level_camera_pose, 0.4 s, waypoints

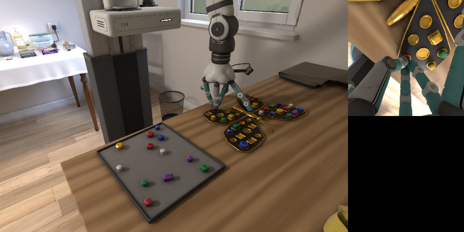R 145 346 661, 0 100 0, -81 0 -59, 1, tips 0 -8 147, 113 -37 129, 7 7 150, -6 6 150, -111 -36 131. Camera 385, -1 52 86, 100 2 0
R536586415500600500419500441001t500500500i500500500m500500500r500500500l500500500

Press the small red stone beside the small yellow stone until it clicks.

R536589415500600500419500441014t500521486i494502505m483479486r517479486l507502506
